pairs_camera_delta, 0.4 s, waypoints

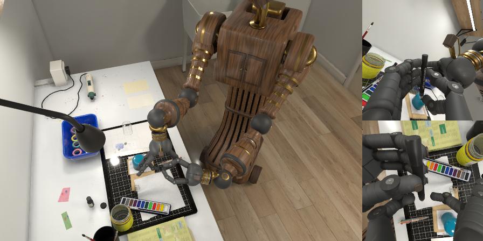R -75 204 1228, 8 92 39, -98 14 -14, 28, tips 0 -24 129, 23 102 129, 0 22 131, -23 103 129. L -59 196 1169, -98 -19 -10, 18 -98 13, 6, tips 0 14 144, 23 -9 146, 0 -9 146, -23 -9 146. Camera 1186, 0 -69 -73

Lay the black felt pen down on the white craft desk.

R: position x=+0 y=+0 z=-3 rotation rx=-0.1 ry=-0.1 rz=+0.0 grip=-9 thumb thumb_x=+0 thumb_y=+5 thumb_z=+0 index index_x=+0 index_y=+0 index_z=+0 middle middle_x=+0 middle_y=-5 middle_z=+0 ring ring_x=+0 ring_y=+0 ring_z=+0 | L: position x=+0 y=+0 z=+0 grip=-6 thumb thumb_x=+0 thumb_y=-31 thumb_z=-17 index index_x=+0 index_y=+17 index_z=-9 middle middle_x=+0 middle_y=+19 middle_z=-9 ring ring_x=+0 ring_y=+19 ring_z=-9
